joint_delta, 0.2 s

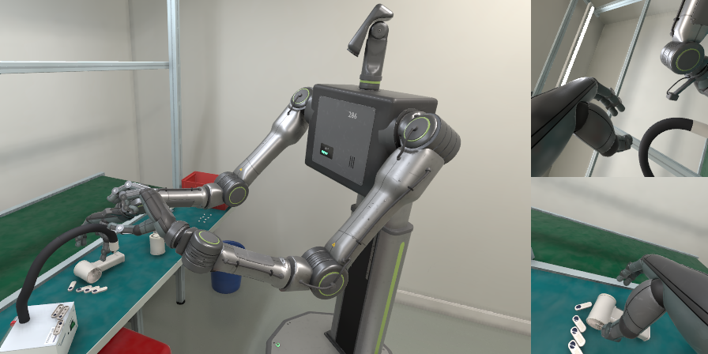R joints 42 5 61 -28 -68 76, 863 -279 102, 33 8 -94, 54 -83 12, 92, tips 18 1 148, 28 110 149, 7 111 149, -12 48 79, -25 46 71. L joints 32 -2 83 91 -39 -115, 796 -16 347, 86 -47 -18, 18 62 -77, 48, tips 18 -23 148, 28 -89 149, 7 -89 149, -12 -48 79, -26 -47 71. Torso joints 789. Camera 829 779 731, -45 -82 -35, -88 46 7

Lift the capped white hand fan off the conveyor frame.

R509495452485529528499i500500500m500500500r500500500l500500499 L500500500500500499501t500501500i500500500m500500500r500500500l501500500
